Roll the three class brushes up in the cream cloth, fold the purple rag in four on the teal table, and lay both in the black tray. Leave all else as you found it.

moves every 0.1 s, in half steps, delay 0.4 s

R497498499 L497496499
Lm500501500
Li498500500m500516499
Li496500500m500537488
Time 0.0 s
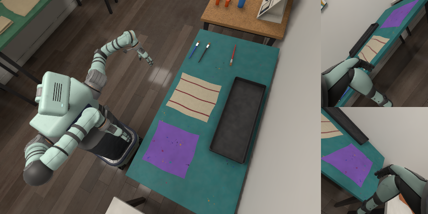C565 R426722313500600500584500446080t513490603i518589604m503590605e372658262 L450748453500600500416500554081t513510603i518411604m503411605e368738467

Li496500500m501547468
Li497500500m502536463
Lm501516472
hold
Lm500502494
Lm500501496
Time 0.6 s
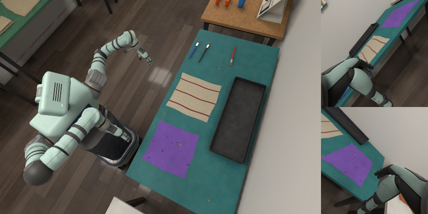C565 R426722313500600500584500446080t513490603i518589604m503590605e372658262 L450748453500600500416500554065t513510603i514411604m504455585e368738467

Rm500499500
Ri498500500m500484499
Ri496500500m500463488
Ri496500500m501453468
Ri497500500m502464463
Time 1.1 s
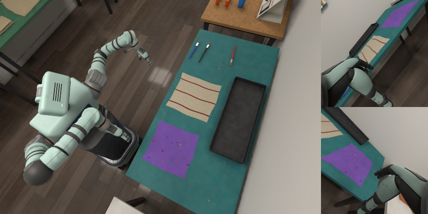C565 R426722313500600500584500446080t513490603i518589604m503590605e372658262 L450748453500600500416500554061t513511603i513411604m505464563e368738467

Rm501483472
hold
Rm500498494
Rm500500496
R496498500502500499500
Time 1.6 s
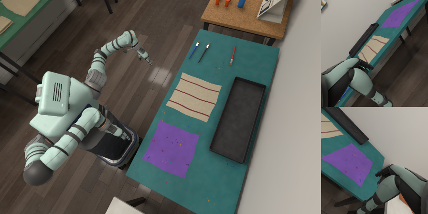C565 R426722313500600500584500446061t513490603i514589604m505539573e372658262 L450748453500600500416500554061t513511603i513411604m505464562e368738467

R493500504507502501500
R489506510518504504500e503510492
R485510519530508509500e500512482
R478512527543514514500e500520473
R472510537554518517500e497526463
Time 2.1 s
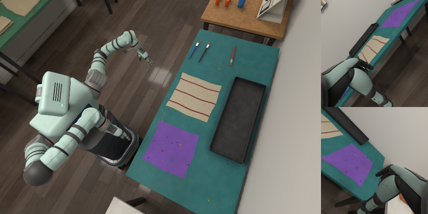C565 R426723314500600501584501446061t513489603i513589604m505537563e372658262 L450748453500600500416500554061t513511603i513411604m505464562e368738467

R469504543565524520500e494532458
R468492551577532527500e492542450
R467474553587542533500e486548444
R472454551596550540500e481552442
R481434541603558550500e474558437
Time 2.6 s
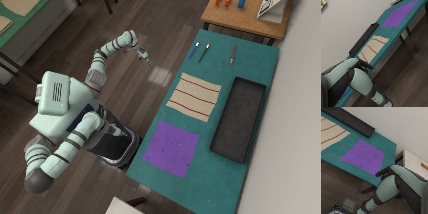C565 R420726323490591539575533442061t513489603i513589604m505537562e372663255 L450748453500600500416500554061t513511603i513411604m505464562e368738467

R497414524610566560500e468562438
R514398497615570569500e459562443
R532394465618574578500e453568441
R550400427621576588500e447568446
R561422392622574592500
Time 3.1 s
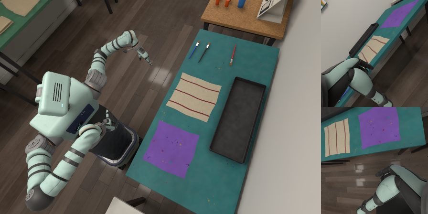C565 R414712338503523597526594477061t513489603i513589604m505537562e367675240 L450748453500600500416500554061t513511603i513411604m505464562e368738467

R563450361625576593500
R557484337626574594500
R545522323625572593500
R525556322622574587500
R500584331617576581500e429538485
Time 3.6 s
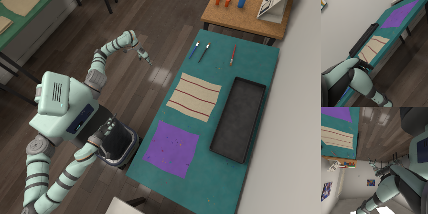C565 R430686318579463549475554580061t513489603i513589604m505537562e354691226 L450748453500600500416500554061t513511603i513411604m505464562e368738467

R474604347607576575500e432530490
R450614366597576569500e435520496
R430614388587574563500e436514499
R417608410574572556500e443504503
R410598432563568551500e451498505
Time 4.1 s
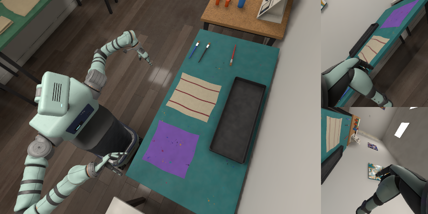C565 R438702269589537475542449575061t513489603i513589604m505537562e333703218 L450748453500600500416500554061t513511603i513411604m505464562e368738467

R408584449552564547500e458492506
R409570464540556542500e465492507
R418554477530546536500e471494506
R431540484524538528500e480500506
R444528488517530523500
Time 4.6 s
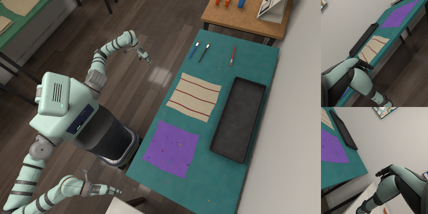C565 R417734243534592482592464488061t513489603i513589604m505537562e316706218 L450747452500600500416500554061t513511603i513411604m505464562e368738467

R461518494511520517500
R478506498505512509500
hold
R496498500
hold
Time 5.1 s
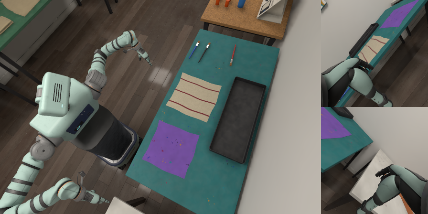C565 R397747238503600499586497449061t513489603i513589604m505537562e307704220 L450748452500600500416500554061t513511603i513411604m505464562e368738467

hold
hold
hold
R498496501
R496494502
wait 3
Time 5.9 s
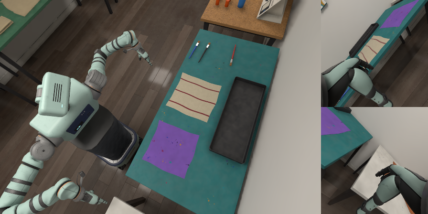C565 R395748238500600500584500446061t513489603i513589604m505537562e306703220 L450748452500600500416500554061t513511603i513411604m505464562e368738467

L500498500
L507498496499502498500
L519500488497508495500
L534502478494514492500
R500498500501500502500 L550502470490516489500e557532493
L564500458488520486500e572540487
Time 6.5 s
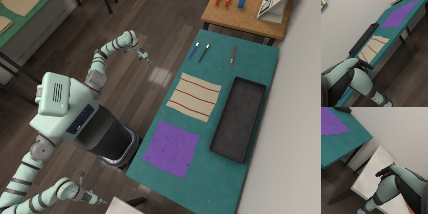C565 R395747238500600500584500446061t513489603i513589604m505537562e306702220 L450748452500600500416500554061t513511603i513411604m505464562e368738467

L574500443486522487500e586538482
L584504427485522488500e598536476
L591510407481520494500e607534467
L595518385479516504500e615528456
L593526363480512513500e617522443
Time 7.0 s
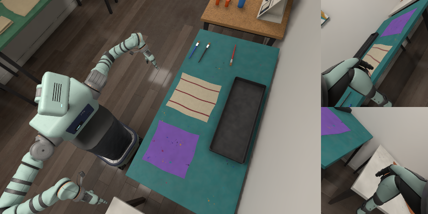C565 R395747238500600500584500446061t513489603i513589604m505537562e307702220 L464749443509599491426513566061t513511603i513411604m505464562e380745466

L585530347483508520500e617514434
L575528341490504523500e612502430
L566522341497502524500
L559516350504498521500
L554508366511494512500e589464429
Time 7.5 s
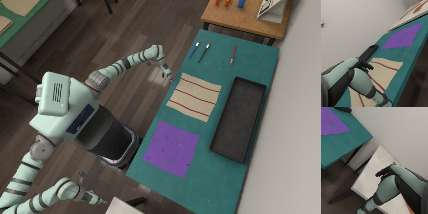C565 R395747238500600500584500446061t513489603i513589604m505537562e307702220 L490754412501596472436522574061t513511603i513411604m505464562e411752456

R496496500 L550498384515490508500e580452433
L548492405518486504500e569444437
L550486427520482499500e558438443
L552480448519480493500e547436451
L553474468517478489500e537438458
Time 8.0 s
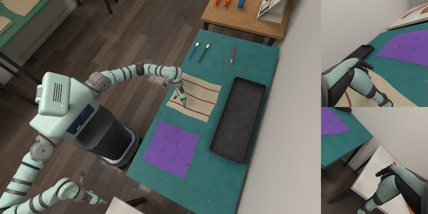C565 R395747238499600500584500446061t513489603i513589604m505537562e307702220 L508760372483595476433506574061t513511603i513411604m505464562e440746437

L551468485516478487500e529440465
L546468497516478487500e521446471
L540468504511480487500e515454476
L536468508510482488500e509462482
L529472512506486490500e508472485
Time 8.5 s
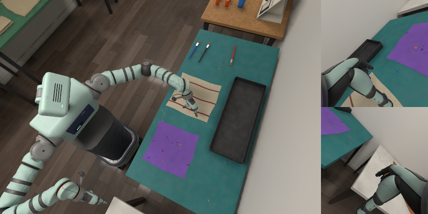C565 R395747238500600500584500446061t513489603i513589604m505537562e306702220 L524756357488599491421496561061t513511603i513411604m505464562e455729423

L516480510503490494500e504484491
L507488505e503494492
L501494502501498497500e502498495
hold
hold
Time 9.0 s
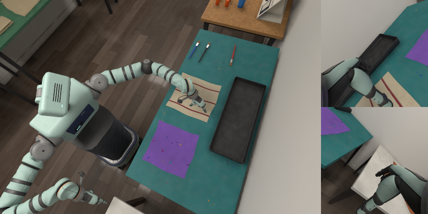C565 R395747238500600500584500446061t513489603i513589604m505537562e306702220 L534748359498600499412499547061t513511603i513411604m505464562e459716418

hold
hold
L496496502
L496494502
L496494500
L496494500
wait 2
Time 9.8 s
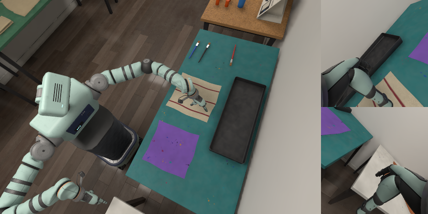C565 R395747238500600500584500446061t513489603i513589604m505537562e306702220 L535748359500600500411500545061t513511603i513411604m505464562e459715418

B500501500
B501505501
B502513502
B504522503
B506530504
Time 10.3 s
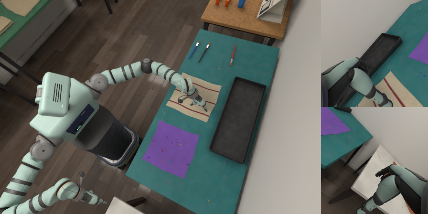C565 R395747238500600500584500446061t513489603i513589604m505537562e306702220 L535747359500600500411500545061t513511603i513411604m505464562e459715418

B507537506
B507544507
B508550507
B510555508
B511559509
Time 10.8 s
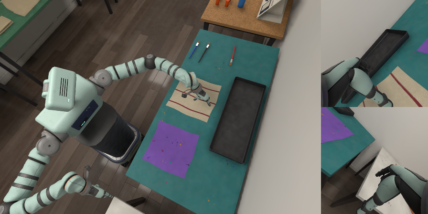C565 R404747247500600500585500447061t513489603i513589604m505537562e314702227 L542747370500600500410500544061t513511603i513411604m505464562e465715426

B511563509
B511566510
B511567510
B511567510
B511567510
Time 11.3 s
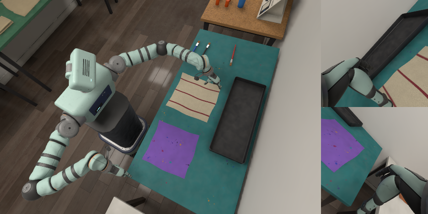C565 R428747271500600500586500449061t513489603i513589604m505537562e337702248 L562747399500600500409500541061t513511603i513411604m505464562e482715452

B511565510
B511562509
L497496499 B511558508
B510553508
B508548508
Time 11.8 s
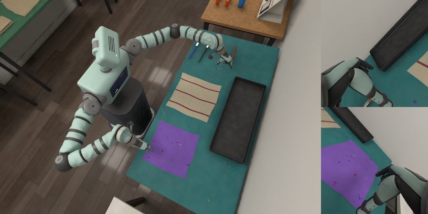C565 R456747304500600500588500453061t513489603i513589604m505537562e366702277 L586747437500600500407500538061t513511603i513411604m505464562e503715486

B507542507
B506535505
B505528504
B503520503
B502511501
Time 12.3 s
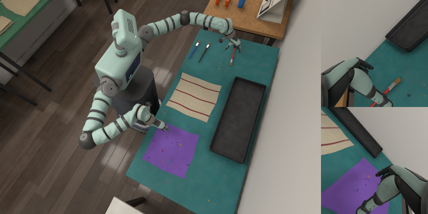C565 R479747331499600500590501456061t513489603i513589604m505537562e390702301 L604748467500600500406500535061t513511603i513411604m505464562e521715515

hold
hold
hold
hold
hold
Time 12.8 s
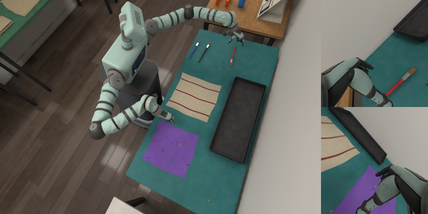C565 R487747342499600500590500457061t513489603i513589604m505537562e400702313 L611748479500600500406500534061t513511603i513411604m505464562e528715528

R503534505t500504501i500497501 L498530501t500496501i500503501
R504564507499498498500t500508501i500492501 L496560497t500492501i500508501
R503546505t500511497i500489497 L497570495t500489497i500511497
Rt500512491i500487490 L498570496t500488491i500513490
R498498501t500512487i500489487 L496570497t500488487i500511487
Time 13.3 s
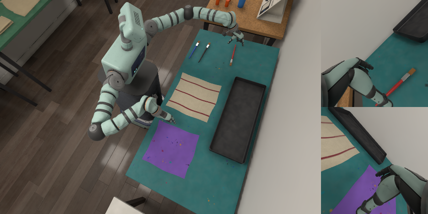C565 R487748341500600500590500457060t513489603i513589604m505537562e401702313 L610748479500600500406500534061t513510603i513411604m505464562e528715528

Rt500510489i500491490 L497564499t500490489i500509490
Rt500511493i500490495 L497540499t500489493i500510495
R497498499t501510497i501491498 Lt501490497i501509498
Rt500503499i500498499 Lt500497499i500502499
Rt500504499i500497499m501500498 Lt500496499i500503499m501500498
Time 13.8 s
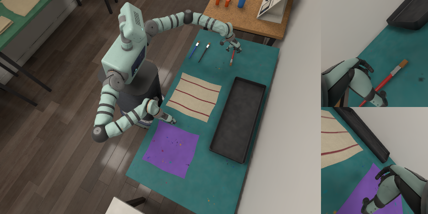C565 R488757342500600500590500457033t513507595i513570594m505537562e402708312 L610769478500600500406500534034t513493595i513430594m505464562e527723528

Rt500501500i500498500m501500500 Lt500499500i500502500m501500500
hold
Ri500500501m500500501 Li500500501m500500501
Rt500502499i500496499m500500499 L501506497t500498499i500504499m499500500
Rt500501500i500499500m499500500 L506522495t500499500i500501500
Rt500503499i500496499m500500499 L507530496t500497499i500504499m500500499
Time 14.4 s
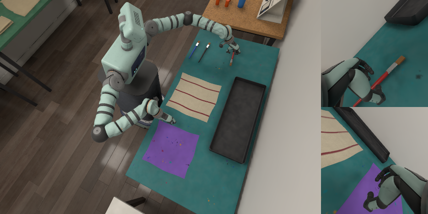C565 R487757342500600500590500457019t513518590i514561591m505537561e402708312 L610772477500600500406500534019t513482590i514439591m505464561e527726527

Rt500500501i500502501m500500501 L504530498t500500501i500498501m500499500
L499520498m500500501
L498506501m500500501
hold
hold
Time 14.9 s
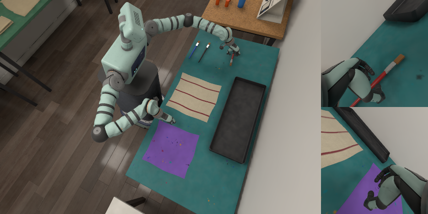C565 R487757342500600500590500457016t514519590i514558591m505537562e402708312 L612777477500600500406500534016t514481590i514442591m505464562e528728525

Lt501495500i500505500
hold
Li501505500
Li501505500
Lt500499500i500505500
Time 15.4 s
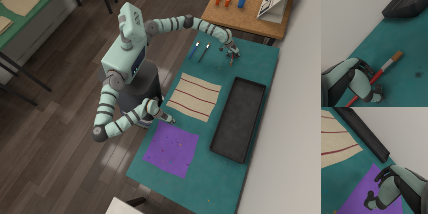C565 R487757342500600500590500457017t514519591i514560592m505537563e402708312 L612780477500600500406500534017t514481591i514440592m505464562e528730524

Lt500499500i500505500
Lt500497500i500505500
Lt500497500i501506500
Lt500496500i501506500
Lt500500499i500502499
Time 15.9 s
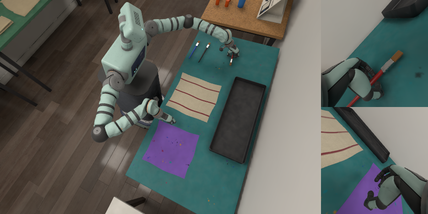C565 R487757342500600500590500457017t514519591i514560592m505537563e402708312 L612780477500600500406500534008t514476591i515448592m505464562e528730524

Lt501497498i501503497m500500499
Lt501494496i501506495m500500497
Lt501493496
Lt500492497i501507497m500500497
Lm500500497
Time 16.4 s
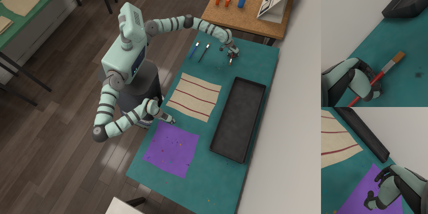C565 R487757342500600500590500457017t514519591i514560592m505537563e402708312 L612780477500600500406500534004t514474591i515452593m505464562e528730524

hold
Lt501493497m500500497
L497492499
L497484499
L496476502m500500498
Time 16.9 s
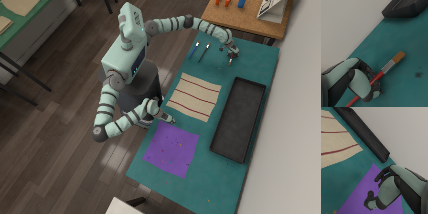C565 R487757342500600500590500457017t514519591i514560592m505537563e402708312 L612780477500600500406500534002t514473590i516453591m505464558e528730524

L496468502
L498458501
L498446501m500499498
L498438501
L498432501
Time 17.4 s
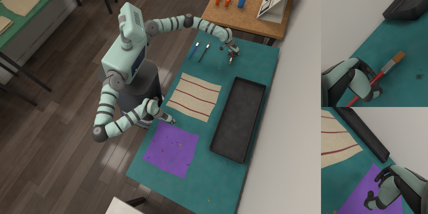C565 R487757342500600500590500457017t514519591i514560592m505537563e402708312 L612777477500600500406500534002t514473590i516453592m505464555e528729525

L497448499
L497476499
L498492501
hold
hold
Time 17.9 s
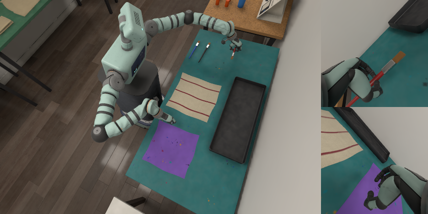C565 R487757342500600500590500457017t514519591i514560592m505537563e402708312 L612762477500600500406500534003t514473590i516453592m505463553e528723526

B496502499
B485507495
B474512491
B470514490
B475511492
hold
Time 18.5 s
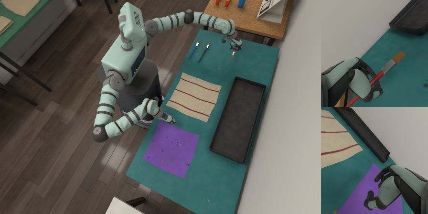C565 R487757342500600500590500457017t514519591i514560592m505537563e402708312 L612761476500600500406500534003t514473590i516453592m505463553e528721526

hold
hold
hold
hold
hold
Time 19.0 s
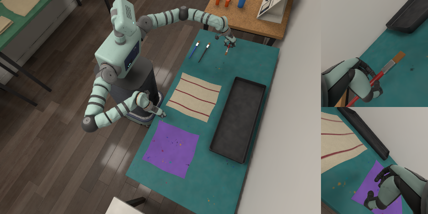C565 R474755352501600499589499455017t514519591i514560592m505537563e389708323 L602759484501600499407501537003t514473590i516453592m505463553e522722533

hold
hold
hold
hold
L465496471
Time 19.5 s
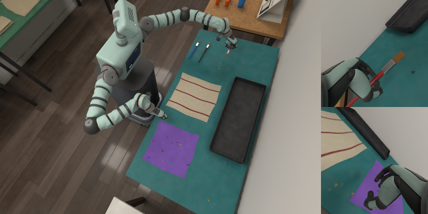C565 R475756350500600500589499455017t514519591i514560592m505537563e389707323 L604760481500600500407500537003t514473590i516453592m505463553e522721533

L431496441500502500500
L421496431500504500500
L422498428
L425500429498502501500
L425498429498504501500
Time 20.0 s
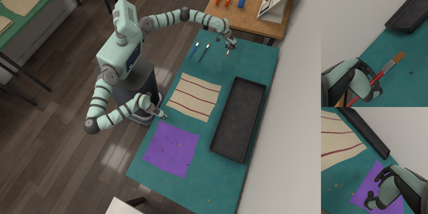C565 R476757350500600500589500455017t514519591i514560592m505537563e390707323 L601761478500600500407500537003t514473590i516453592m505463553e521721534

L423498430
L423496430
L423496430501504502500
L424498432
L424498432500502500500
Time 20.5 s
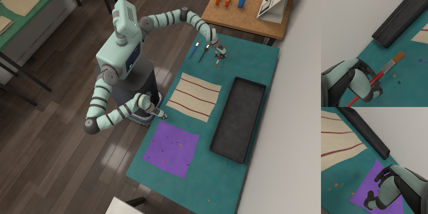C565 R476757350500600500589500455017t514519591i514560592m505537563e390708323 L581761458500600500408500539003t514473590i516453592m505463553e522722533

L425496431498502501500
L425498431498504501500
L424498432500504500500
L424498432
L424498432498504501500
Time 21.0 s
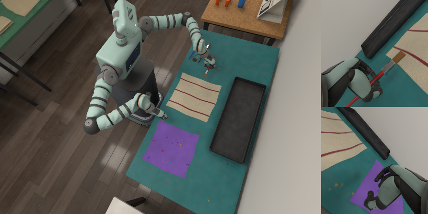C565 R476757350500600500589500455017t514519591i514560592m505537563e390708323 L560761438501600500409500541003t514473590i516453592m505463553e525724522

L424496432
L426498432
L435508439499502498500
L442520449498504496500t502493497
L456536462495502494500
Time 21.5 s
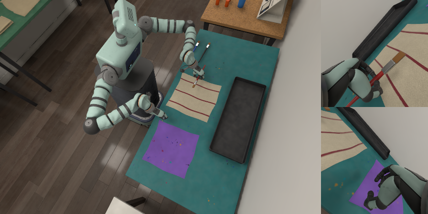C565 R476757350500600500589500455017t514519591i514560592m505537563e390708323 L539761418500600500410501544003t514473590i516453592m505463553e528726503

L469548475494500492500
L478552484494500489500
L483550489494500489500
L488538495495500491500
L496526500496500493500
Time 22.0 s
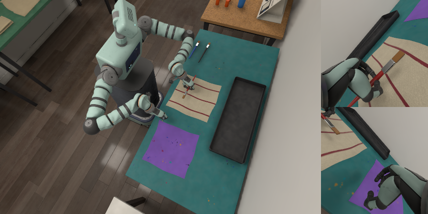C565 R475757350500600500589500455017t514519591i514560592m505537563e390708323 L523767402503600498411504545003t515473590i516453592m505463553e525729484

L499512503
L500500504497500499500
hold
L499496503
hold
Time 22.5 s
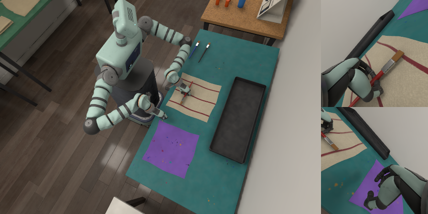C565 R475757350500600500589500455017t514519591i514560592m505537563e390708323 L519779398512599494412513545003t515473590i516453592m505463553e521738481

hold
L500498504
hold
L500496504
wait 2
Lt501494498i501505497
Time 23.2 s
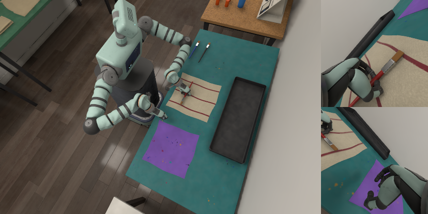C565 R475757350500600500589500455017t514519591i514560592m505537563e390708323 L519780399512599493412514545003t515473590i516453592m505463553e521738482

Lt500498499i500502499
Lt500501500i500499500
Lt500501500i500499500
Lt500502500i500498500
Lt500503500i500498500
Lt499506500i499493500m500500501
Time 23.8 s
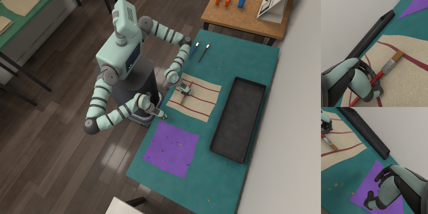C565 R475757350500600500589500455017t514519591i514560592m505537563e390708323 L520780399513599493412514545003t515473590i515453592m505463553e521738482

Li499492499m500501505
Lt499501500i499494500m500500505
Lm500500505
Li500499500m500500505
hold
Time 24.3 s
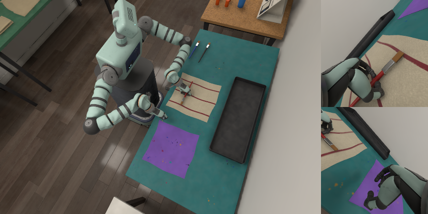C565 R475757350500600500589500455017t514519591i514560592m505537563e390708323 L520780399512599493412514545009t515477590i515449592m505463553e521738482

L499494503t500502500i500497500m500500503
L499476503
L500456509502500504500m500500501e509472500
L504434525506500511500e518454513
L508420541509502518500
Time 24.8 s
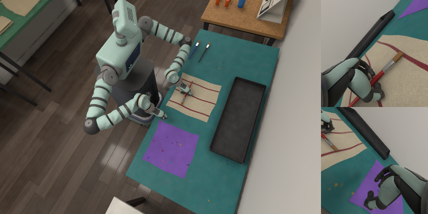C565 R475757350500600500589500455017t514519591i514560592m505537563e390708323 L520780399512599493412514545013t514479590i514443591m505463561e521738482

L513436563508502516500
L518460581506500511500
L520480594
L521492602
L521498604503502501500
